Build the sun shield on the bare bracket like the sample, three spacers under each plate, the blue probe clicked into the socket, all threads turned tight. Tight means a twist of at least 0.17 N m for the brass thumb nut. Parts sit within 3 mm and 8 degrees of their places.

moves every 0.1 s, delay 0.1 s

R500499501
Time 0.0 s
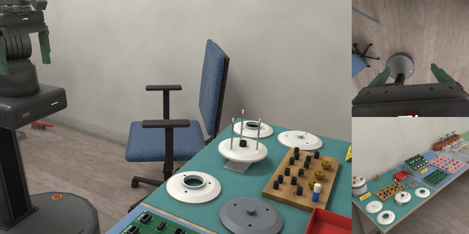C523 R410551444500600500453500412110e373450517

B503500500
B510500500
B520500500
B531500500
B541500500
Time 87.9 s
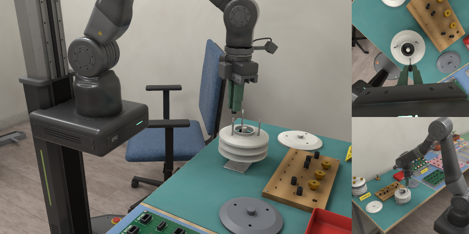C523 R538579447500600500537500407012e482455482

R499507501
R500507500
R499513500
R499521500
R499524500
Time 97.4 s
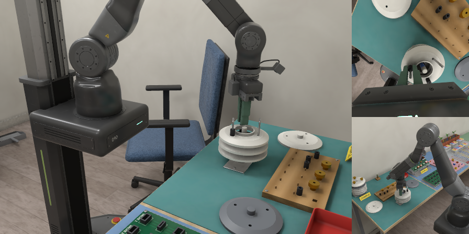C523 R547595462500600500520500402012e497463487

hold
hold
R499496500
R499483500
R499468500
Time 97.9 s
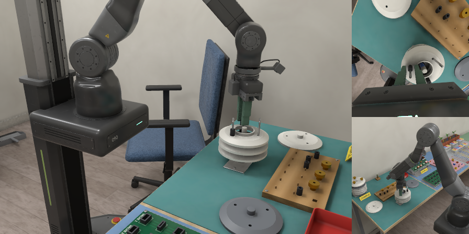C523 R547594462500600500520500402022e497462487

R502457498500499500500
R509456494500498500500
R524477484500495500500
R538502476500492500500
R544521473500490501500
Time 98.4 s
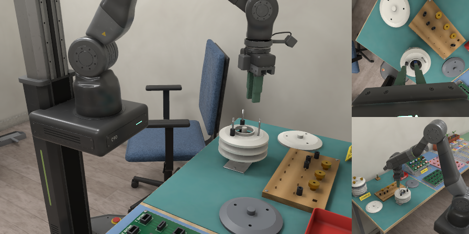C523 R555577457500600500525500403022e488458487

R542528474500489500500
R539532476500489499500
R537533477500489499500
R536536477500490499500
R533538479499491499500
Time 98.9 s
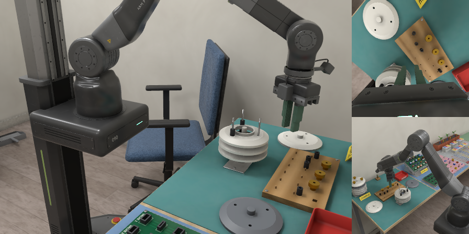C523 R577593444500600500544501410022e511475478

R525537484499493499500
R516531490500495499500
R507518495
hold
hold
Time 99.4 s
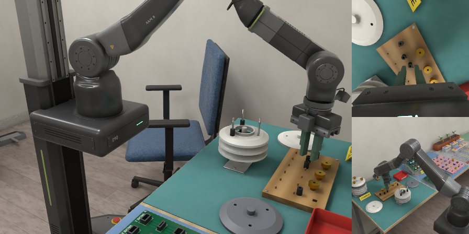C523 R587608438500600500552500415022e524491472

R499499501
hold
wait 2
R499506500
R499513500
R499513501
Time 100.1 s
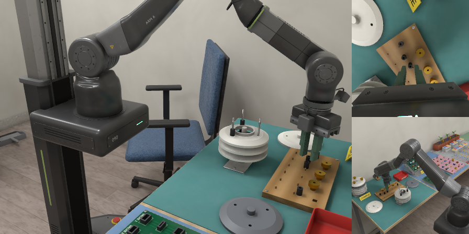C523 R587609438500600500552500415022e524491472

R499509501
hold
hold
hold
R499499500500500500487
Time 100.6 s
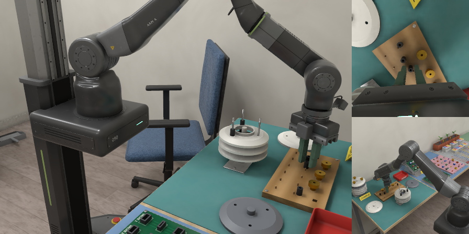C523 R587614438500600500552500415022e526494472

hold
hold
hold
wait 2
R499493500
R499481500500500500497
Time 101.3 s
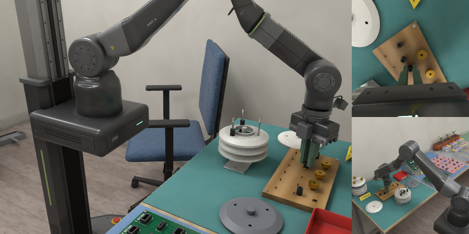C523 R587614438500600500552500415012e526494472

R495469501500502500497
R487461503500505500497
R479458506500507500497
R473459507500508500497
R469463509500508500497
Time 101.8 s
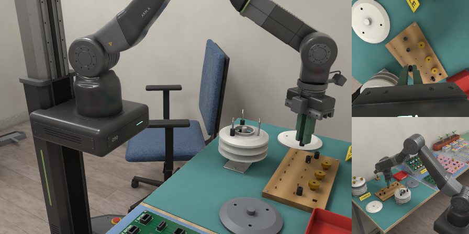C523 R581595440501600500545500411012e517482474

R465467509500509501497
R463470510500509501497
R461472511500508500497
R464478510500506500497
R471487508500504501497
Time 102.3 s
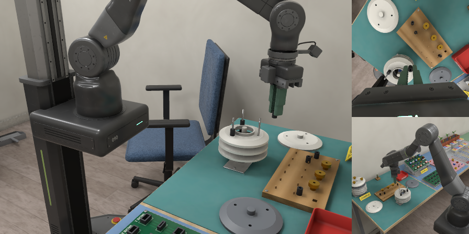C523 R562579445501600500531499405012e499465479

R482495505500502501497
R492498502500501500497
R497499501500500500497
R499499500500500500497
R499500500500500500497
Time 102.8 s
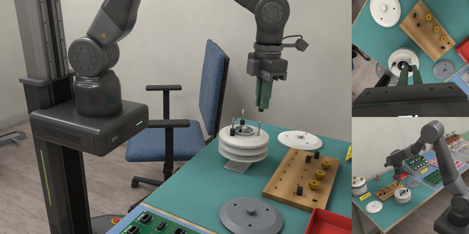C523 R556577447500600500528500404012e492460481

R499499500500500500497
R499499500500500500497
R499499500500500500497
R499500500500500500497
R499500501500500500497
R499499501500500500497
R499499500500500500497
R499499500500500500497
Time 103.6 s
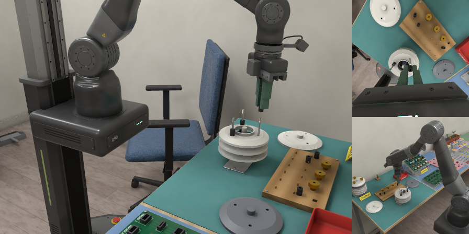C523 R556577447500600500528500404012e492460481

R499503500500500500497
R500508501500500500497
R500511501500500500497
R499510501500500499497
R498508501500500499497
R499506500500500500497
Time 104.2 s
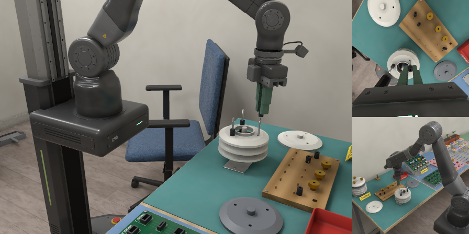C523 R556581447500600500528500404012e494462481

R499510500500500500497
R499518500
R499522500500500500497
R499524500500500500497
R499519501
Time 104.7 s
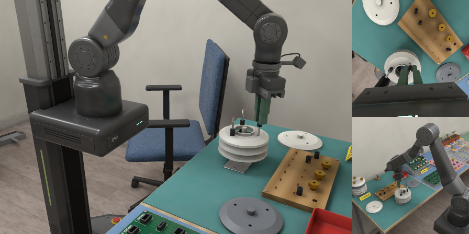C523 R556589447500600500528500404012e499465480

R499511501
R499504500
hold
hold
R499500500500500500520
